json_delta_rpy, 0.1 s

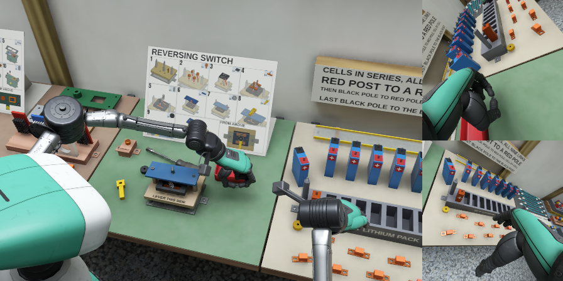R 535 -308 1069, 0 0 -100, 100 0 0, 96, tips 15 -12 123, 21 106 124, 4 106 125, -13 107 122, -28 104 102. L 604 23 915, -1 0 -100, -70 71 1, 0, tips 18 -34 107, 19 -55 108, 7 -44 66, -10 -41 59, -21 -40 54. Base. Camera -41 -550 1926, 50 52 -69, 68 -73 -5

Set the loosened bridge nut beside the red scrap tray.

{"left": {"position": {"x": 3.7, "y": -5.2, "z": -11.9}, "rotation": {"roll": -0.1, "pitch": -0.1, "yaw": -2.2}}}
